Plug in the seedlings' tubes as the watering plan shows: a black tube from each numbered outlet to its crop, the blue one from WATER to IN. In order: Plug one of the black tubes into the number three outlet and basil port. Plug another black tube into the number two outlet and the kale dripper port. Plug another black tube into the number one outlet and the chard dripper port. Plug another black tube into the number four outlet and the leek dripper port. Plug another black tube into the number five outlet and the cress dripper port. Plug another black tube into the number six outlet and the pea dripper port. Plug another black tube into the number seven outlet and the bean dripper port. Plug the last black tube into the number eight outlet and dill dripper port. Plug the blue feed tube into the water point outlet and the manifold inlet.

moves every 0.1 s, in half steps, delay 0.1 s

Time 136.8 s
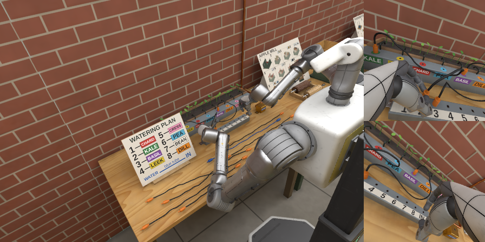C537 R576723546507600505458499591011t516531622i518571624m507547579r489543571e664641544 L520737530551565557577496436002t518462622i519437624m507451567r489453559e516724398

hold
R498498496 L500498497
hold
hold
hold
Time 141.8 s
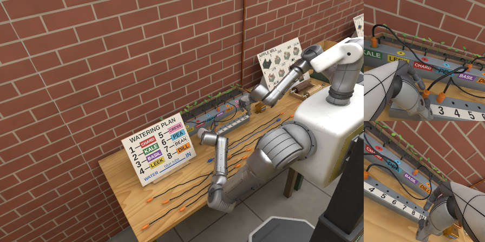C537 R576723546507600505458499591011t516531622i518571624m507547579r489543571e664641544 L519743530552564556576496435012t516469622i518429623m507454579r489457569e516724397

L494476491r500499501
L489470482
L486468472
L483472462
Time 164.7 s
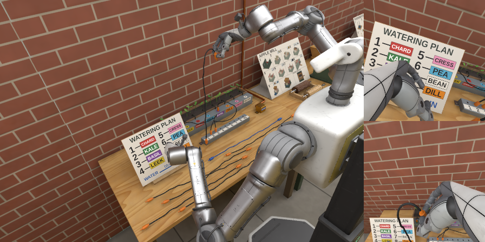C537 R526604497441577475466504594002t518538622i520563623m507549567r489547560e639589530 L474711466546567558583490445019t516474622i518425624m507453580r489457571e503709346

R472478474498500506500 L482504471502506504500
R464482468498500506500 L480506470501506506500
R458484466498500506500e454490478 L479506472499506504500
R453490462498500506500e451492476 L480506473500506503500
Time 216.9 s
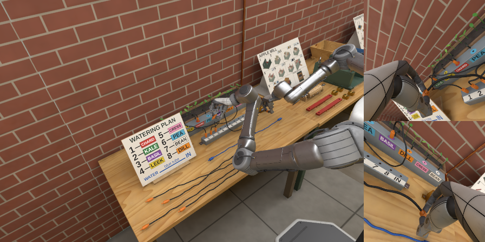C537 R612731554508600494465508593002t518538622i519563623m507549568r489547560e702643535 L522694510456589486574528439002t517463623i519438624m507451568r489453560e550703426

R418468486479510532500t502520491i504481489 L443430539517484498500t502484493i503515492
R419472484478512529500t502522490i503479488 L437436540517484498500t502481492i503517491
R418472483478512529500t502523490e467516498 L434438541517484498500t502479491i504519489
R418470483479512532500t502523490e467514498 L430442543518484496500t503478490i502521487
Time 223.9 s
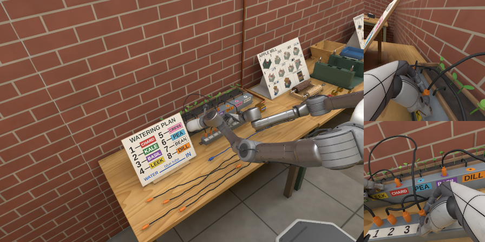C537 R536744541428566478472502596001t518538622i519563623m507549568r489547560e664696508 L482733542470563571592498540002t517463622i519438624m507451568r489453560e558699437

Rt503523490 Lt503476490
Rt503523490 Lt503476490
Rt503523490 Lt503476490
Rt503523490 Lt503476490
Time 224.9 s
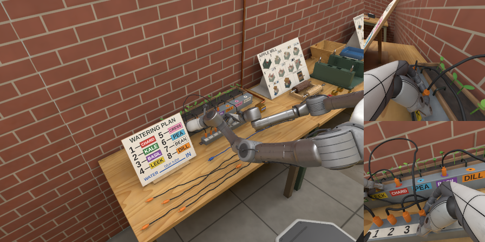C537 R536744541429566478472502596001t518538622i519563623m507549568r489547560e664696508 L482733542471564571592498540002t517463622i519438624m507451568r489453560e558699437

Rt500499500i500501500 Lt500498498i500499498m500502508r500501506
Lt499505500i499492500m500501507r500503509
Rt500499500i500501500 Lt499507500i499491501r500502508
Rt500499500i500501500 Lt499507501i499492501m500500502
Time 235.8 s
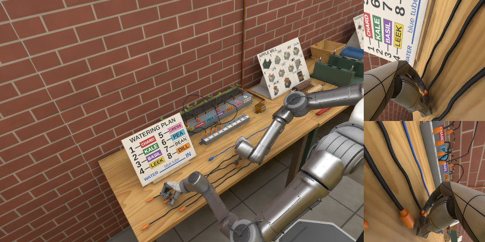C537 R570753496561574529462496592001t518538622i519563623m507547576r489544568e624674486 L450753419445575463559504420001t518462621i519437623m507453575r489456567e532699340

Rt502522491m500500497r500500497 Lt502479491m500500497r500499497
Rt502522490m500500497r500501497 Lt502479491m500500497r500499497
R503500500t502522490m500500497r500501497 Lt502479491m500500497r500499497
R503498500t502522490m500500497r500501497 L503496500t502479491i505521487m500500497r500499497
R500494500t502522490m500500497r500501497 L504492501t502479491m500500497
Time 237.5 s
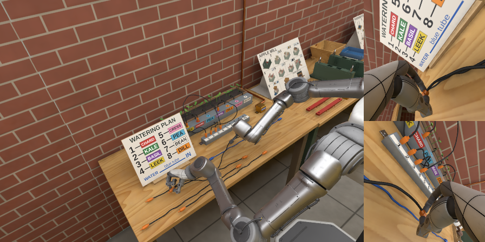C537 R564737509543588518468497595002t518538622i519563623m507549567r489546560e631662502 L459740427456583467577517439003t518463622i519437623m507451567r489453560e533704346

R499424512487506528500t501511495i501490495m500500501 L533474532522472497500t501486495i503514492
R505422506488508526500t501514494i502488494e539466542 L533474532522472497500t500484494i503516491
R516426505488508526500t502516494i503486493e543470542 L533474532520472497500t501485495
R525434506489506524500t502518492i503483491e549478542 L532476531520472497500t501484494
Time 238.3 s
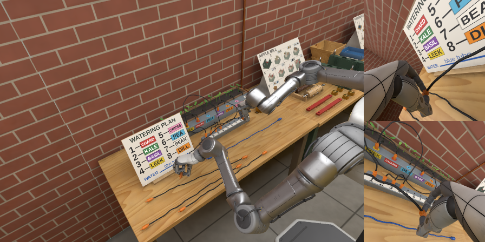C537 R569708514506600498477504597001t518538622i521563624m507549568r489546560e658651525 L474730443473595483596525486002t518462622i519437623m507451567r489453560e542717371

R570476523493504512500t503522490i503480488e582496534 L530478527520476497500t501479491
R572482524493504510500t503522490 L526478525517476498500t501479492
R566486522494502508500t503522490 L522482521514478498500t501482493i502520489
R556490519495502506500t503522490 L520484520511482498500t501485495i502517491e505500536
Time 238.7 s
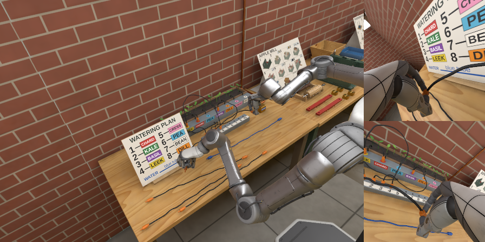C537 R582703519497600494479505598001t518538622i520563623m507549568r489546560e672651530 L479726448477597491597524505002t518462621i521437623m507451567r489453560e545719379

R545492516496502505500t503522490 L518486516510486497500t500486495i501516491e503500530
R536492512498502503500t503520491i503482490 L514488511508490499500t500492497i501510494r500500499
R527494508t502514494i501487494m500500499 L510492507506492499500t500491497i502510495
R519494504499500502500t502510496i502492496r500501500 L508494506503494500500t500491497
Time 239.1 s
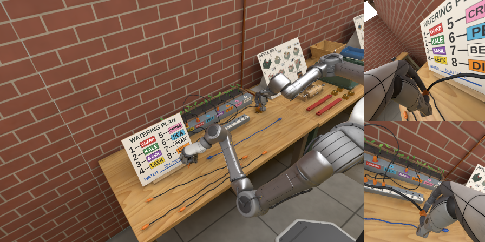C537 R592701523493599491480507598002t518538622i519563623m507549568r489546560e685651533 L483723453479598497596522519002t518463622i519437623m507451567r489453560e547719386

R512496501 Lt500491497
Lt500491497r500500501
Lt500491497
Lt500491497
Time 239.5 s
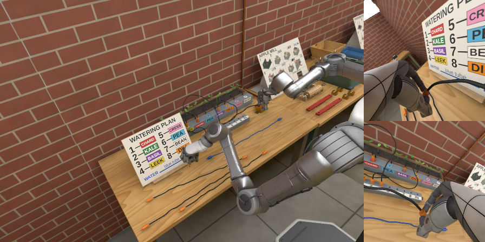C537 R594701523492599491480507598002t518538622i519563623m507549567r489547560e687651534 L483723453479598497596521521003t517463622i519437623m507451567r489453560e547719387

Lt500491497
L501498498502500501500t500491497
Lt500491497 B500499500
Lt500491497 B501493500
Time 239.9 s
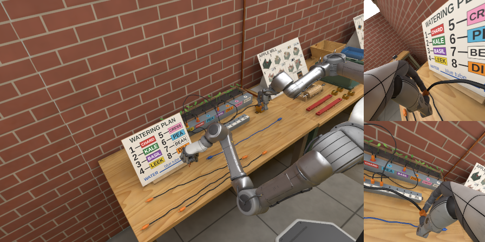C537 R594701523492599491480507598002t518538622i519563623m507549567r489547560e687651534 L483723453479598498595521521003t517463622i519437623m507451567r489453560e547720387

Lt500491497 B503483500
Lt500491497 B506472500
Lt500491497 B508461500
Lt500491497 B510451500
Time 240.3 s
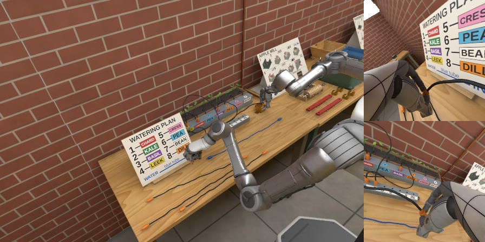C537 R602700531492599491480507598002t518538622i519563623m507549567r489547560e696651542 L491723461479598498596521521003t517463622i519437623m507451567r489453560e556719395

Lt500491497 B512444500
R503498500 L504496498t500491497 B513440500
Lt500491497 B513436500
Lt500491497 B513435500
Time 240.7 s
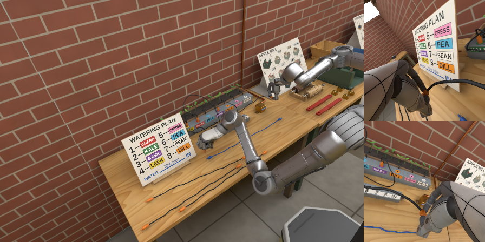C537 R620701550492599491480507598002t518538622i519563623m507549567r489547560e714651560 L510723480479598498596521521003t517463622i519437623m507451567r489453560e574720413

Lt500491497 B513436500
Lt500491497 B512440500
Lt500491497 B511446500
Lt499491497 B510453500
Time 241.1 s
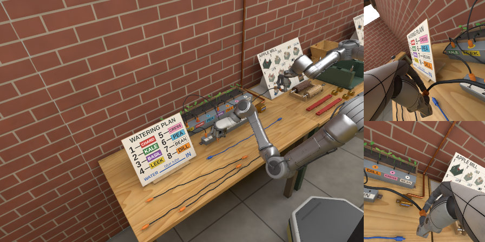C537 R640701568492599491480507598002t518538622i519563623m507549567r489547560e733651578 L530723498478598497595522521003t517463622i519437623m507451567r489453560e593720431

Lt499491497 B508462500
Lt499491497 B505473500
Lt499491497 B503484500
L496500495501500498500t499491497
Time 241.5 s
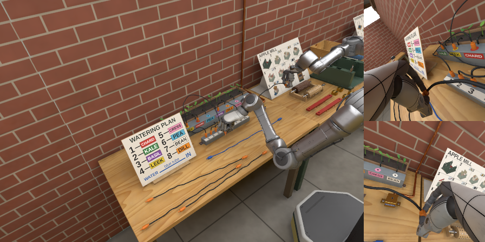C537 R649701577492599491480508598002t518538622i519563623m507549567r489547560e742651587 L539723507478598497595522521003t517463622i519437623m507451567r489453560e602720440

L496500495t499491497
Lt499491497
Lt499491497
Lt499491497
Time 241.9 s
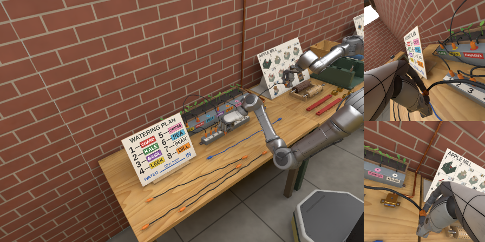C537 R648701577492599491480507598002t518538622i519563623m507549567r489547560e742651587 L538723506479598498596521521003t517463622i519437623m507451567r489453560e602720440

Lt499491497
Lt499491497
Lt499490497
Lt499490497
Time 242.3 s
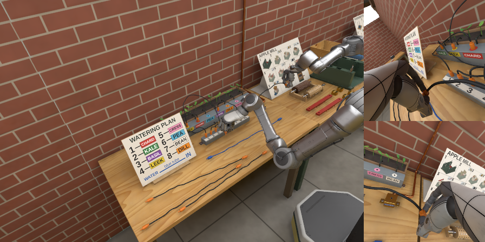C537 R649701577492599491480507598002t518538622i519563623m507549567r489547560e742651587 L538723507479598498596521521003t517463622i519437623m507451567r489453560e602720440

Lt499491497
Lt499491497
R497500500 L503500502t499490497
R492502501499500502500 L507506508503496500500t499490497
R484504505498502506500 L509514514506494499500t499490497
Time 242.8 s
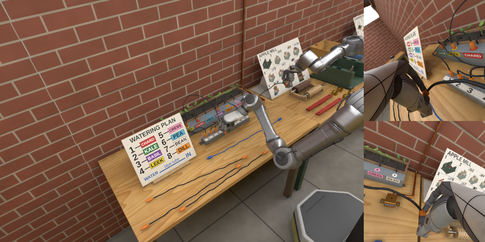C537 R648701577492599491480507598002t518538622i519563623m507549567r489547560e741651587 L539723507479598498595521521003t517463622i519437623m507451567r489453560e603720441

R476506509497502508500 L512518521507492500500t499490496
R466508512497502508500 L515524526508488499500t499490496
R459512514497502510500t503511496m500500501r500499500 L518532533511486498500t499490497
R450516517496502512500t503511496 L523532542514484498500t499491497
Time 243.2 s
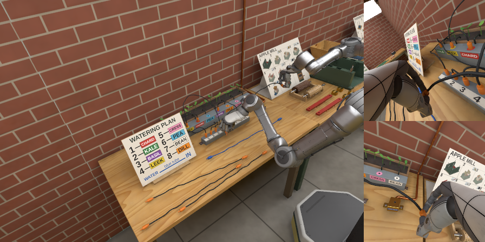C537 R641703579487599489481509598002t518538622i519563623m507549567r489547560e738654586 L541729512480598502594518529003t518463622i519437623m507451567r489453560e607721446

R442518521495504514500t503513495i501488495 L527530550516482499500t499490497i502511495
R433520522494504518500t503516493i502486493e464522488 L531524556517478498500t499490496
R426522525493504520500t504518492i503484492 L534520561518478499500t499487495i502513493
R422520527493504520500t504520491i504482491 L531512561518476499500t499485494i503515491
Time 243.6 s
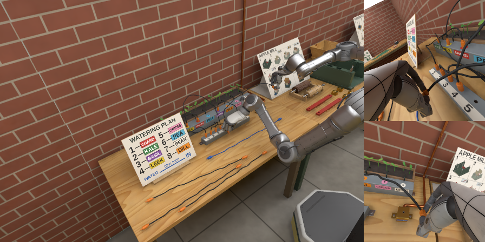C537 R627707584477596484482512598002t518538622i519563623m507549568r489546560e730659584 L546735524481598511588513545002t518463622i519437623m507451567r489453560e615722458

R421522525494506518500t504522490i504480489 L527506558520476497500t500483493i504517490e521484561
R421522525496506519500 L519494552521476496500t500481492i504519488
R421522525494504521500 L511488546521476498500t501478491i505521487
R422522527494504521500 L504484538520476500500t500481492i504519488
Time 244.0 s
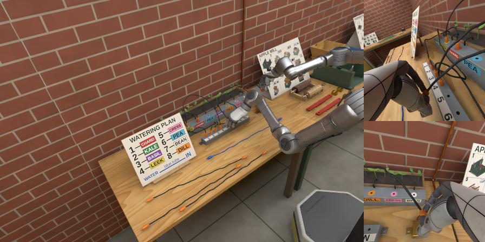C537 R609712590465592480484515597001t518538622i519563623m507549568r489546560e720665578 L551736537480596521579503561002t518463622i519438623m507451567r489453560e619719469

R422524527494506521500e442522467 L500484533522478501500t500479491i504521487
R425524523494506521500 L495486524522480507500t500479491
R430522523496504522500 L491492516522484511500t500479491i504521487
R438522519500504523500 L486498509522488514500t500480492i503520488
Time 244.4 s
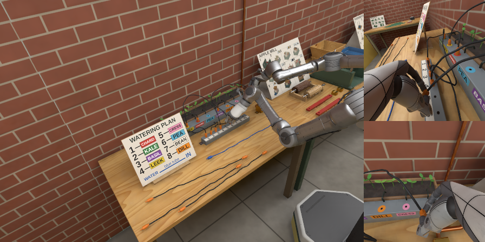C537 R593717595454586476484518597001t518539622i519563623m507549568r489546560e711667573 L550734544474591531569495572002t518462622i520438623m507451567r489453560e621717474

R448524516504504525500 L486504505521490518500t499485495i502515492r500500499
R456522512505504526500 L490506503519492522500t499491497i502510495m500500499
R464520511506504525500 L494508501518496523500t499489496i502512494
R474518508506502522500 L497510500518498523500t499489496
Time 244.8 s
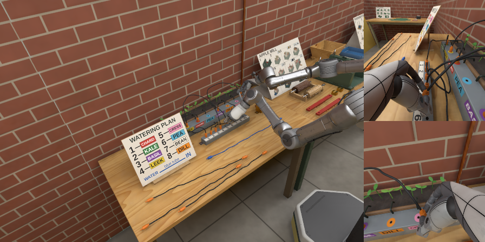C537 R580722599441577477483515597001t518539622i519563623m507549568r489546560e703674566 L547734546460582542564492576002t518463622i519438623m507451567r489453560e623719472

R480516503507502520500 L500510500514500521500t499489496m500500501e493514470
R490514500507502518500 L502508501511500518500t499491497i502510495e482506471
R497512498508502516500 L500506500508500516500t499491497r500500501e484504478
R501506496505500514500t504521490i504481490 L501504498506500512500t499491497
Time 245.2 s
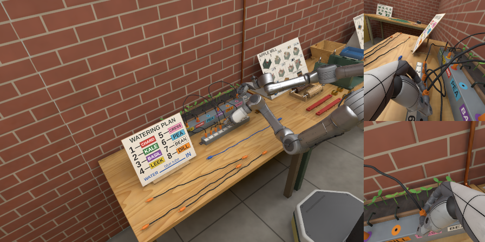C537 R575725600430569482483508598001t518539622i519563623m507549568r489546560e701682560 L545736547447569550564495576002t517463622i519438623m507451568r489453559e622723464

R502504497503500510500t504521490 L501502498504500508500t499491497
R504502498t503517492i503485493m500500499 Lt499491497
Rt503512495i502490496r500501500 L503498500502500501500t499491497
R503496500502500501500t502510496i501492497 Lt499491497
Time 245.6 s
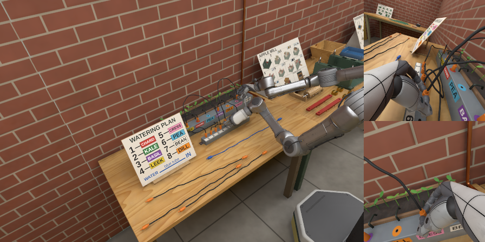C537 R574727600426565483482505598001t518538622i519563623m507549568r489546560e701684559 L545737547444565551565496576003t517463622i519438623m507451568r489453560e622724463

R503496500 Lt499491497
Lt499491497
Lt498491497
Lt498491497
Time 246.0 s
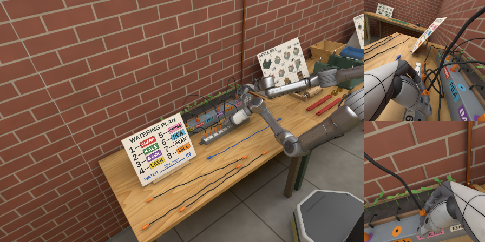C537 R574727600426565484482504598002t518538622i519564624m507549567r489547560e702685558 L545737547444565551565496576003t517463622i519438623m507451568r489453560e623724463

Lt498491497
Lt498491497
R503500500 L501498498t498491497
R503502500502498501500 L501500498503498500500t498491497
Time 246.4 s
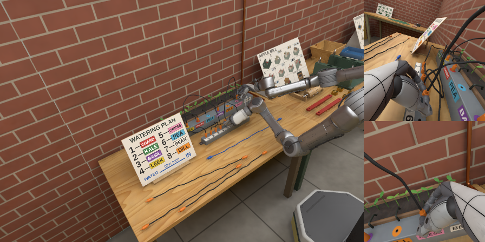C537 R574727600426565484482504598002t518538622i519564624m507549567r489547560e701685558 L545737547444565551565496576003t517463622i519438623m507451568r489453560e623724463

R503504500 L501504496504496498500t498491497
R503506500502498504500 L501506496504496498500t498491497
R501508498 L502506497t498491497
R503508500 L501506498503498500500t498491497
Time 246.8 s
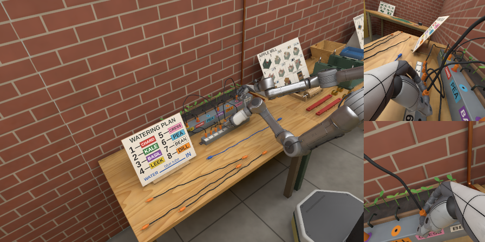C537 R574728600425564483481503598002t518538622i519564624m507549567r489547560e701686557 L545738546443564552563493578003t517463622i519438623m507451568r489453560e623724463

R502506497 L501506498t498491497
R504506498 L501506498t498491497
R503504500 Lt498491497
R503502500 L503502500t498491497
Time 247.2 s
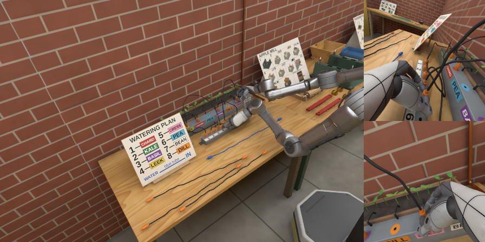C537 R574730600425564483481503598002t518538622i519564624m507549567r489547560e701687556 L544740546443564552562492578003t517463622i519438623m507451568r489453560e624724463

Lt498491497
L503500500t498491497
Rm500500501r500499500 Lt498488496i502512494
Rt502512495i502489495 Lt499486495i503514492
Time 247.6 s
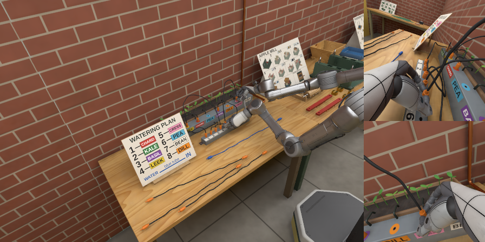C537 R574731600425564483481503598002t518538622i519564624m507549567r489547560e700687556 L545740546443564552562492578003t517463622i519438623m507451568r489453560e624724463

Rt502515494i502487494 Lt499484494i503516491
Rt503517493i503484493 Lt499482493i503518489
Rt503518492i503484492 Lt499485495i503515492
Rt503520491i504482491 Lt499483493i503517490
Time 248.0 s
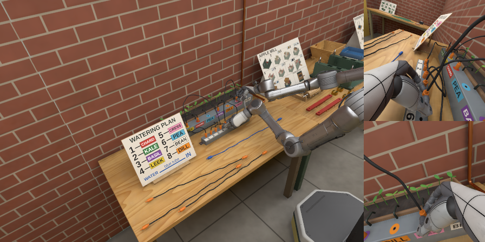C537 R574731600425564483481503598001t518538622i519563624m507549568r489546560e700687556 L545740546443564552562492578002t518462622i521438623m507451568r489453560e624724463

Rt503522489i504480489 Lt498489496i499511494r500500499
Rt503522489 Lt499489496
Rt503522489 Lt499491497i499509495
Rt503522490 Lt499491497
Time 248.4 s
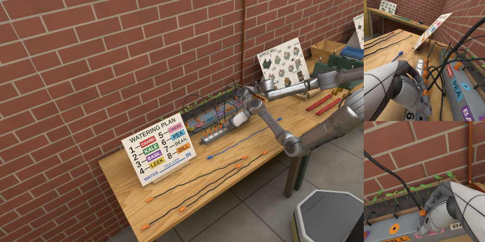C537 R574731600425564483481503598001t518538622i519563624m507549568r489546560e700687556 L545740546443564552562492578002t518463622i520438623m507451568r489453560e624724463

Rt503522490 Lt498491497r500500501
Rt503522490 Lt499491497
R503502500t503522490 L503500500t499491497
R503506500t503522490 L503506500t499491497
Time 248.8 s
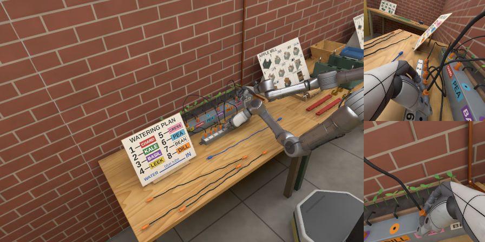C537 R574731600425564483481503598001t518538622i519563624m507549568r489546560e700687556 L545740546443564552562492578003t518463622i519438623m507451568r489453560e624724463

R504510501t503522490 L503510500t499490497i502511495
R504514501t503522490 L502514501t499487496i502513493
R503518500t503522490 L502516501t499485495i502515492
R503518500 L502518501t500483494i503517491
